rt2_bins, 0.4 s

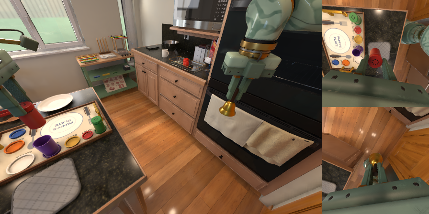R 407 -294 298, 0 0 -100, -34 -94 0, 14. L 431 290 316, -1 0 -100, -96 -29 1, 37. Base. Head -10 39. Camera 139 -15 504, 77 -13 -63, -17 -98 0

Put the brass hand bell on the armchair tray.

0 128 128 128 128 128 128 255 178 120 82 128 128 110 255 128 128 128 128 128
